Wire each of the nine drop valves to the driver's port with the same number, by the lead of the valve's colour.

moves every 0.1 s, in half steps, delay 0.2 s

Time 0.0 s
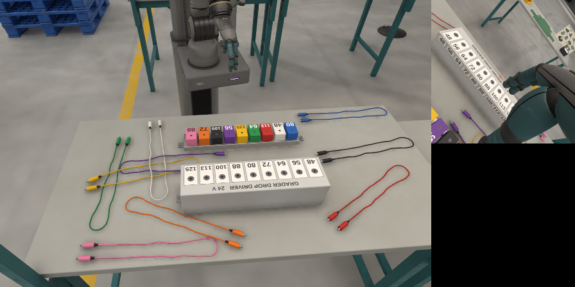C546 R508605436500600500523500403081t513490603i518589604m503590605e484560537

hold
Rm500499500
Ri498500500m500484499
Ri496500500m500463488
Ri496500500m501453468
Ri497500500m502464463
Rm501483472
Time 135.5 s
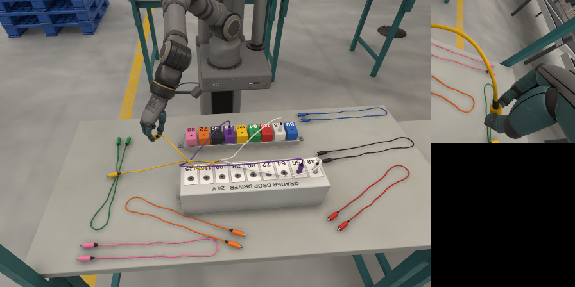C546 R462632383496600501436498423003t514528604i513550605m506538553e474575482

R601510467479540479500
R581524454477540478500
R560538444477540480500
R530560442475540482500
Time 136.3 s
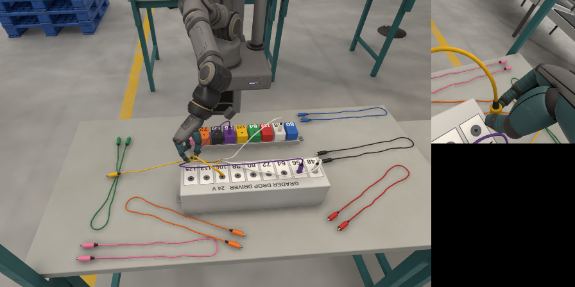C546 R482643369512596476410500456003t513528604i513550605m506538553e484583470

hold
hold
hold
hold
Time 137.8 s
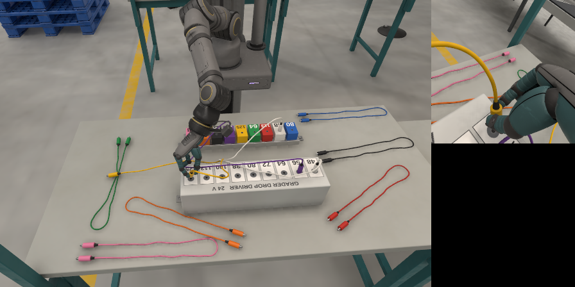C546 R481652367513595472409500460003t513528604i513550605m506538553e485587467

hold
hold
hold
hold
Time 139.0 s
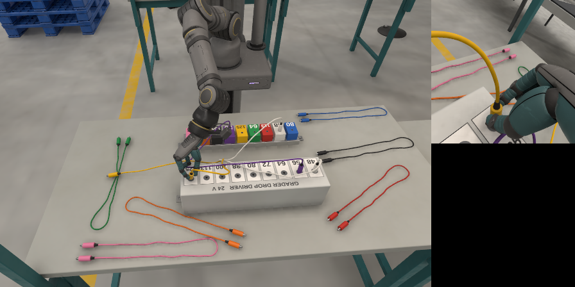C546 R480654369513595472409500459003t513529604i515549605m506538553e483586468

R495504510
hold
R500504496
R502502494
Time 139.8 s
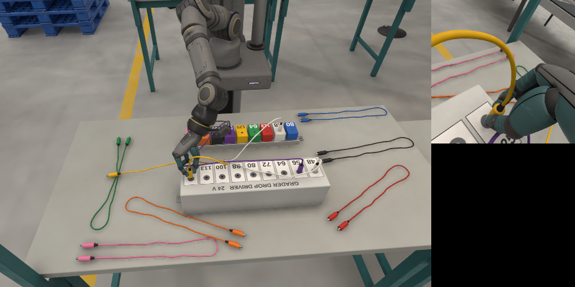C546 R480654370513595472409500459003t513528604i515549605m506538553e482585469

R498510502
R498510502
R498510502
hold
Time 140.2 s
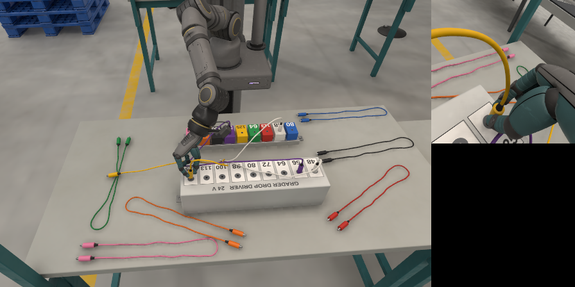C546 R480654370513595471409500459003t513528604i515549605m506538553e482585469

hold
R498514502t501517494i501483493
R498516502t503526489i504475487
R498520502t503527487i505474486
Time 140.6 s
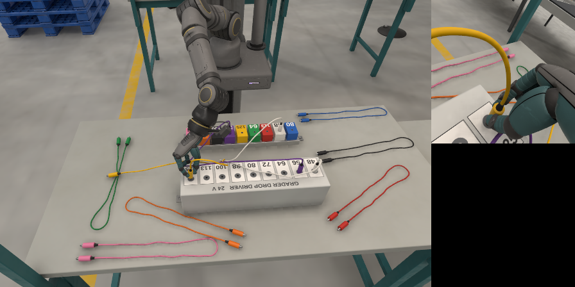C546 R480654370513595471409500459003t513528604i514549605m506538553e482585469

R498522502
R498524502i505473486
R498526502
R498528502
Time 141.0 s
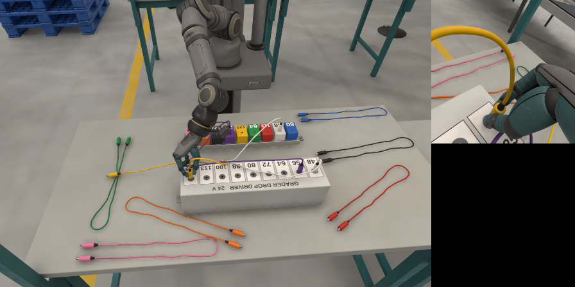C546 R480655370513595471409500459002t514529604i514549605m506538553e482586469

R498530502
R498530502
hold
hold
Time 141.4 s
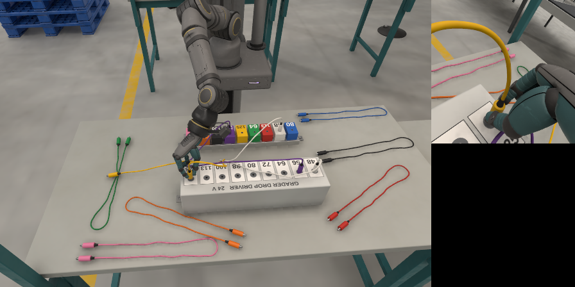C546 R480656370513595471409500459001t516531603i514550605m506538553e482586469

hold
hold
R502516500t500513495i502484494
R502512500t499500500i500499500
R502506500t500499500i500501500
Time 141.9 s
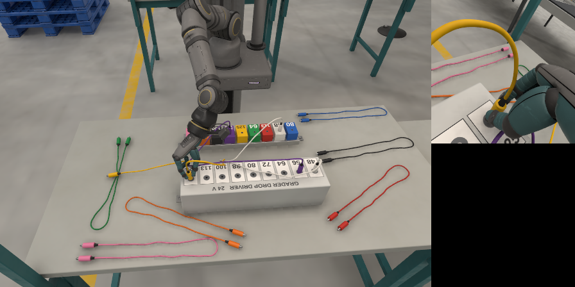C546 R480656370513595470409499459000t517531603i514550606m506538553e482586469

R500500500t499498500i499501500
R500492500t500498500i500501500
Rt500497500i500502499
Rt498494501i500504499m500499504
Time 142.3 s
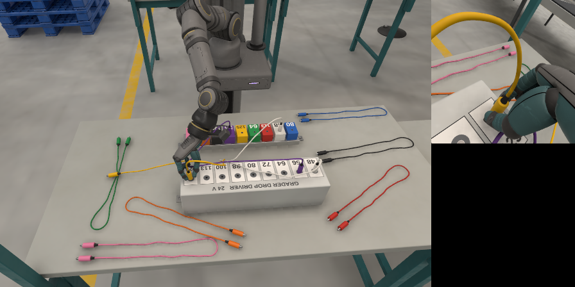C546 R480657370513595472409500459004t517529603i514553606m506538553e482586469

Rt497495501i499503499m500498506
Rt497496501m500498506
Rt497498501m500500505
Rm500501504
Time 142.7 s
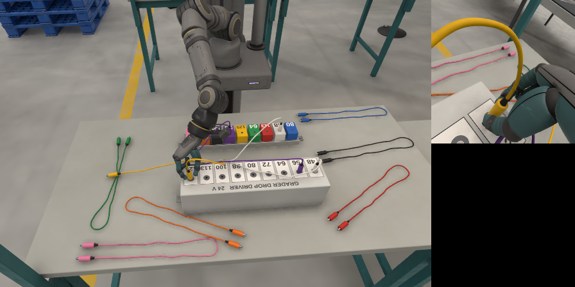C546 R480656370513595472409500459009t516525604i514556605m506537556e482586469

R498498500m500500502
R496492500502500494500m500500502
R494484500505500488500t500502500i500498500
R494484500505500488500t500504499
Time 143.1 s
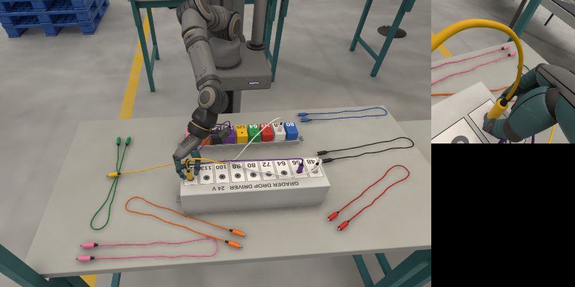C546 R480656370513595472409500459012t513522605i513556605m506536561e482586469

Rt500509498i500493499m500500499
Rt500502500i500499500m499500500
Rt500505499i500495499m500500499
Rt500496501i500502501m500500501
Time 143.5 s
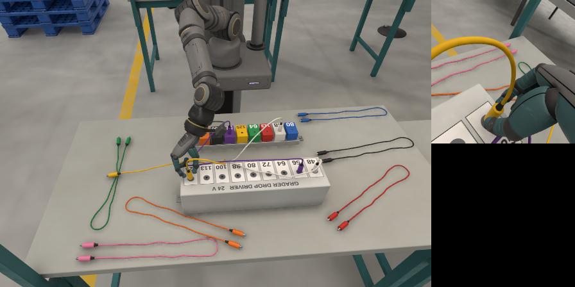C546 R479654370518595474409506459004t513528604i513553605m506536562e481586469

Rt500500501
Rt500503499i500497499
Rt501511497i501489497m500500498
Rt501515495i502484495m500500497
hold
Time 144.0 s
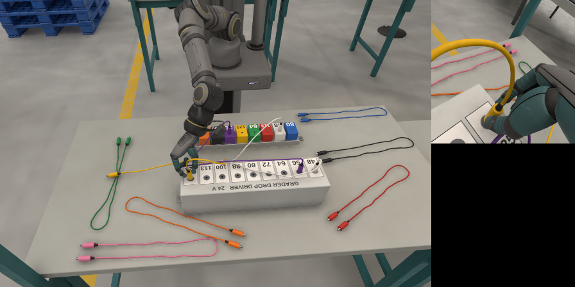C546 R479654370518595474409506459004t513528604i513552605m505536562e481586469

Rm500500497
hold
Rm500500497
Ri502488495
hold
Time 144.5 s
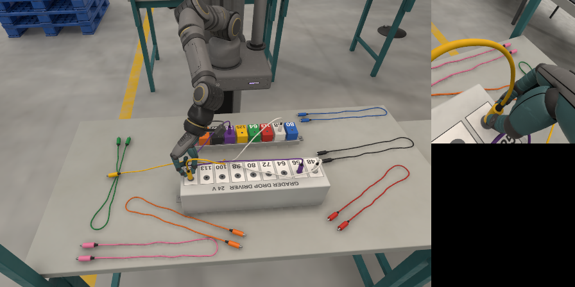C546 R479654370518595474409506459002t513529604i513550605m506536557e481586469

Rm500500497
hold
hold
R502500502t503521491i504481492m500501499
R504500502t504526487i505476488m500501499
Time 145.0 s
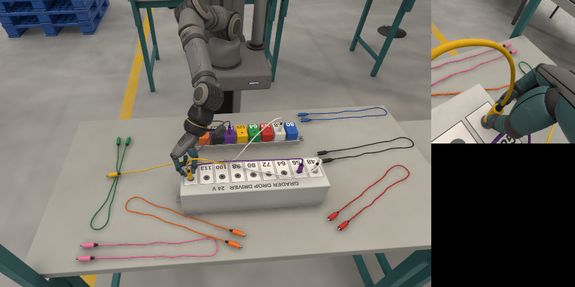C546 R479654370518595474409506459002t513529604i513550605m506536555e481586469

R506502502t504527487i505475488
R504504502i505475487
R504508502
R502510500t503525488
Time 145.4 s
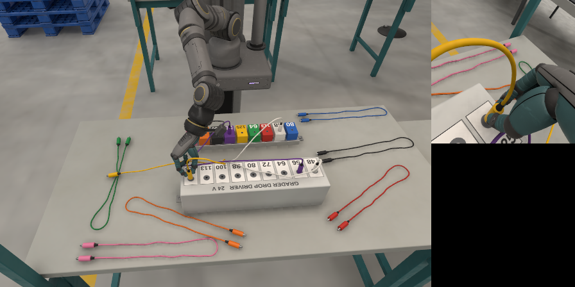C546 R480654370518595474409506460001t513531603i513550605m506537553e481586469

R502514500
R502516500
R502518500
R502522500
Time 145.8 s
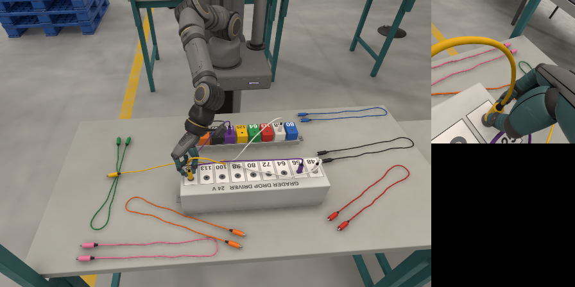C546 R480655370518595473409506460001t513530604i514550605m506537553e481586469

R502524500
R502526500
hold
hold
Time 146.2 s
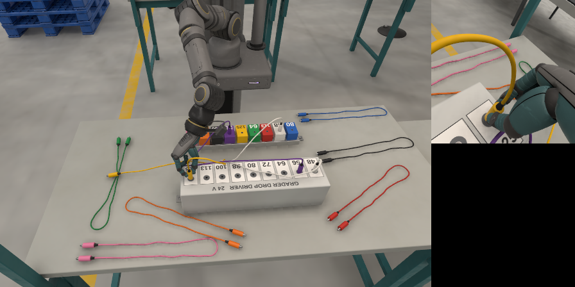C546 R480655370518595473409505459001t514530604i514550604m506537553e481586469

hold
R504526498t503529485i505472485
R504528500t503530484i505471484
R504526498
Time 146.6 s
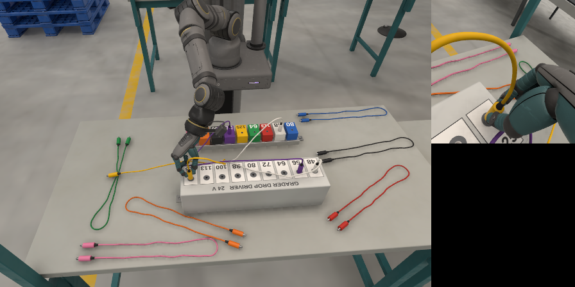C546 R480655370518595473409505459001t514530604i514550604m506537553e481586469

R504526500
hold
hold
hold
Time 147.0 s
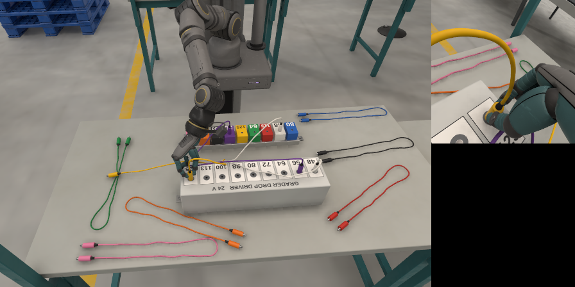C546 R480656370518595473409505460001t514530604i514550604m506537553e481587469

R504514498t503527486i505473486
R504504500t501514494i502485494m500499504
R504502500t499498500i499500500m500501505
R502500500t499492501i499506501m500499506
R498488504t499492501i499506501
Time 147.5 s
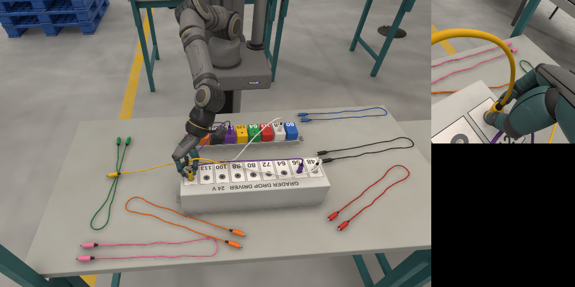C546 R480656370518595473409505460001t514530604i514550604m506537555e481586469

R489468509502500500500m499501503
R473444518506494502500t500495500i500504500m500500502
R458434523512486507500t500498500i500502500m500500502
R448448524517474511500
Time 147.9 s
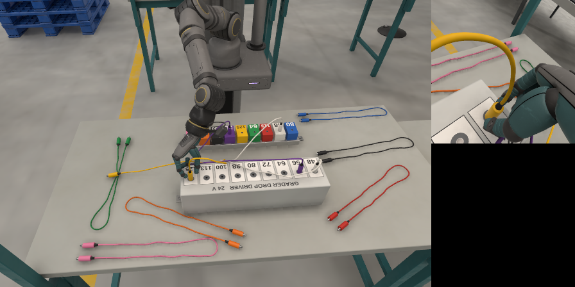C546 R480654371518595474409506459012t513522604i513556605m505537560e480585471

R442474522523466516500m500500501
R438498520525460518500
R439512518527458522500
R439520518526458524500
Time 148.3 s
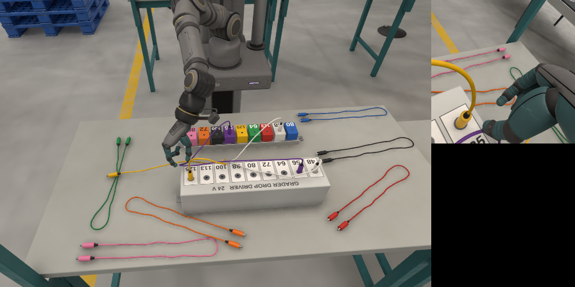C546 R473647375516597483413505451014t513521604i513558605m506537562e478582474

R439522518524458526500
R438522520524458526500
R438522520522458528500
R438524520520460527500
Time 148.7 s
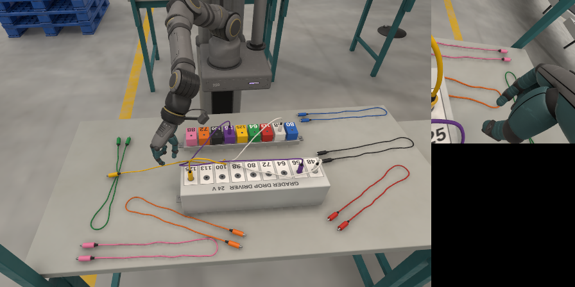C546 R462650378504600501428504431014t513521604i513558605m506537562e473585475

R440524520518460529500
R440524520516460531500
R440524520516458531500
R442524522514458533500
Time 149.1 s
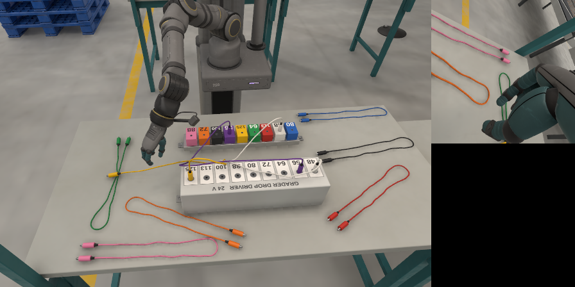C546 R452653382488599511444502417014t513521604i513558605m506537562e471586476

R442524522512458533500
R442524524510460533500
R440524524508460533500
R440524524508460535500
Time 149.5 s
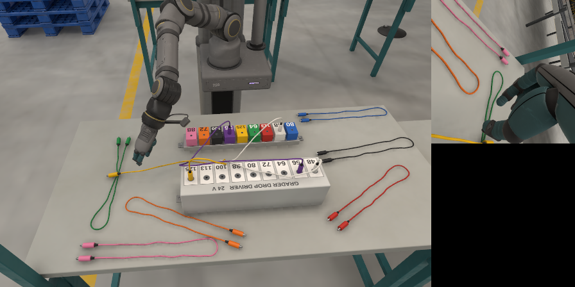C546 R443657385468594513463501407014t513521604i513558605m506537562e468585479

R440524524506460534500
R442526524504460534500e480496523
R442528524500460534500e478500525
R448536522498460534500e472510524
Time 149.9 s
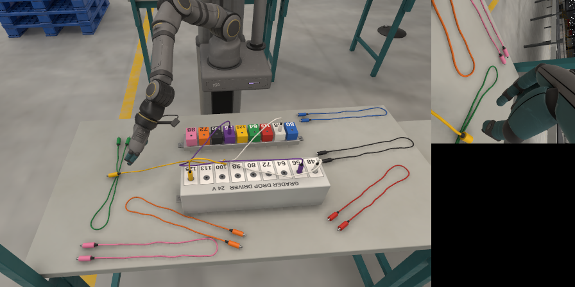C546 R433660389449586508484500401014t513521604i513558605m506537562e466584482

R454546521498462534500e464524524
R469554516498470526500
R479556511499478518500
R490540505
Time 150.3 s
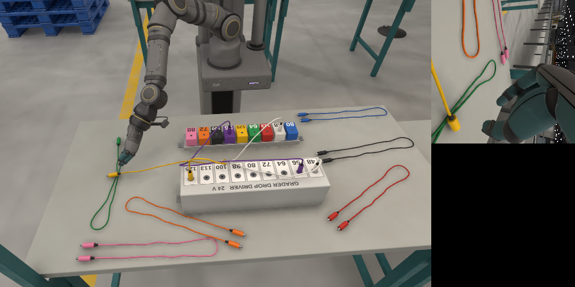C546 R424666392434575495505498400014t513521604i513558605m506537562e461587485

R496524502
R498508500498498502500
hold
hold
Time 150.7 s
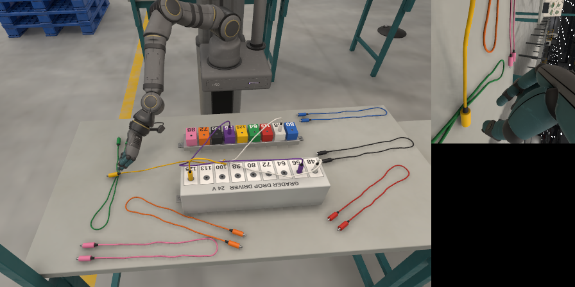C546 R422672393430571490512498401014t513521604i513558605m506537562e458591486

hold
hold
R490514497503502490500
R478526496503504482500
R466538496504504474500
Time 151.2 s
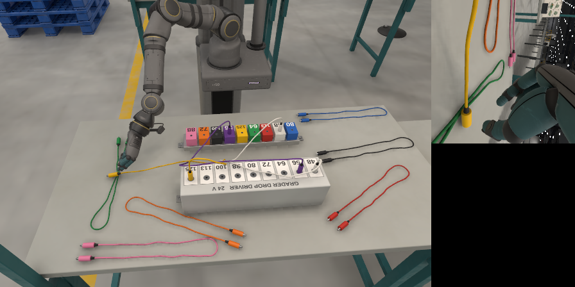C546 R422672393430571490512497401014t513521604i513558605m506537562e458591486

R462540493504504472500
R464538494
R470534492501502488500
R478528494
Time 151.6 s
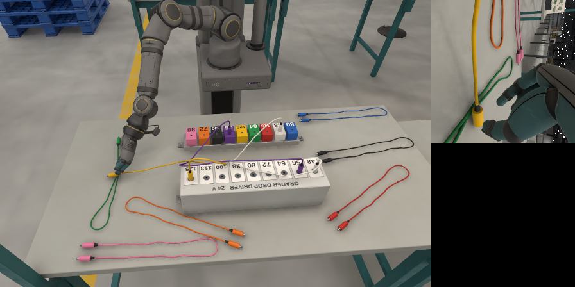C546 R417678392440580493510498400014t513521604i513558605m506537562e459595482

R488526497
hold
R498510500
hold
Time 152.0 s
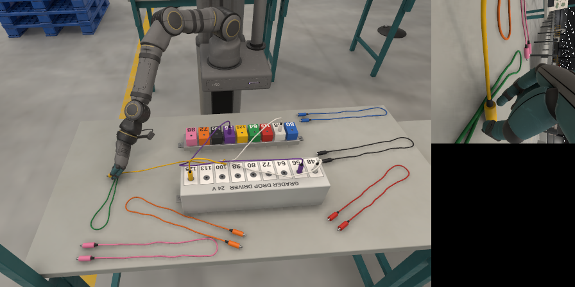C546 R414683392443582493509498400014t513521604i513558605m506537562e459598480

R500502500
hold
Rt500503500i500497500
Rt500505500i500495500
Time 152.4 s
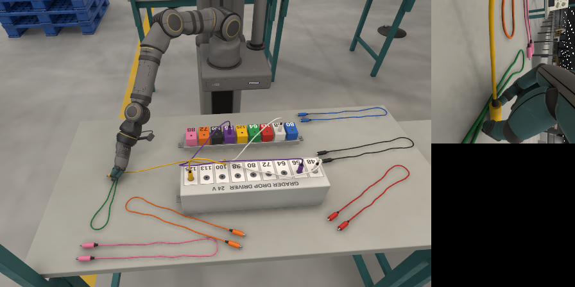C546 R414684392442582493509498400014t513521604i513558605m506537562e459599481

Ri500494500
Rt499504500i500494500
Rt500504500i501494500
Rt500504500i501494500
Rt500501500i500498500
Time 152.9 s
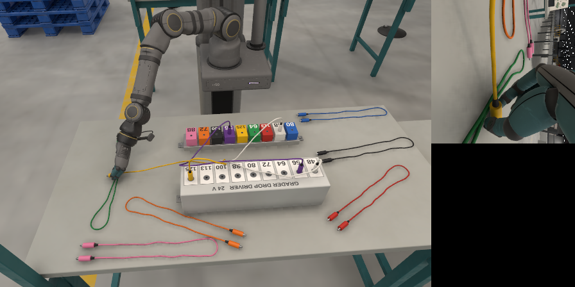C546 R414684392442582493509498400007t513525604i513552606m506537562e459599481

Rt500508498i501491497
Rt501515495i502484494m500500497
Rt502520493i504480492
Rt502519493
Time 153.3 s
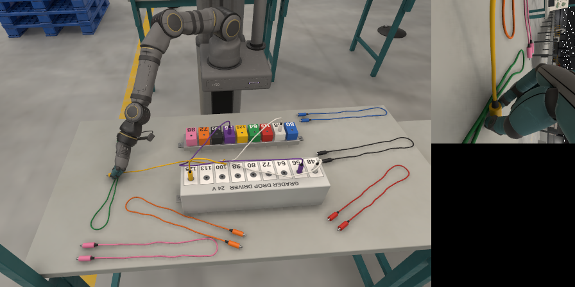C546 R414684392442582493509498400004t513527605i513549606m506537562e459599481

Rm500500497
hold
R500500500m500500497
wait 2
R500498500m500500498
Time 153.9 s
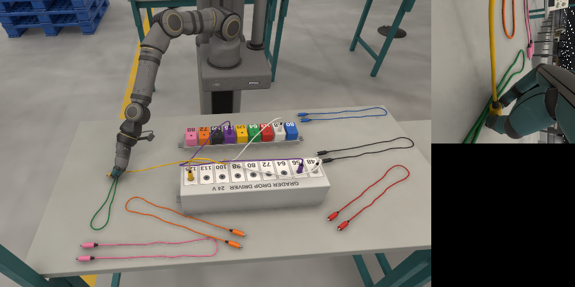C546 R414684392442582493509498400002t512528604i513548606m506537557e459599481

R500494500
R500486500
R500474500m500500498
R500462500e508472505
R500456500e512468501
R500454500
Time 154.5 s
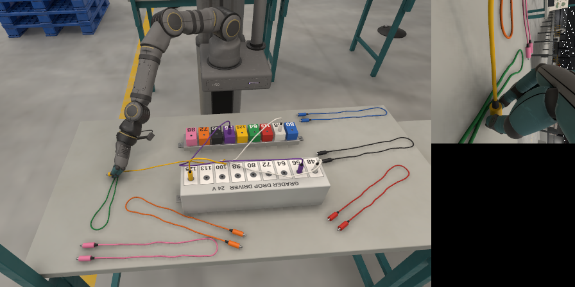C546 R414681391442582493509498400002t512528604i513548606m506537554e460597481

R500466500
hold
hold
hold
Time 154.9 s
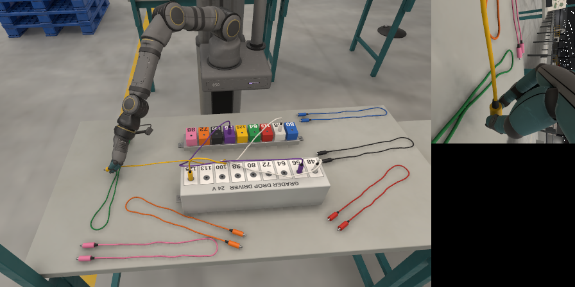C546 R414676392442582493509498400002t512528604i513548606m506537553e461593481

hold
R504474500500504498500
R506446500500508496500t502516494i503484493m500501499
R512416501499520492500t502515495i503485494
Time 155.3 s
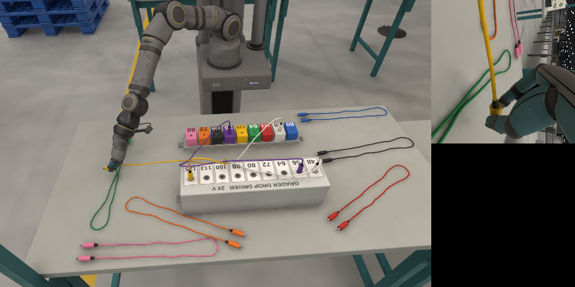C546 R414674392443582494509498400002t512528604i513548606m506537553e462591480

R518404503499534488500t502514495
R526400506499544484500t501514496i502486495e527446516
R534402508501548480500i501487495e529450514
R539404511499548480500t502513496
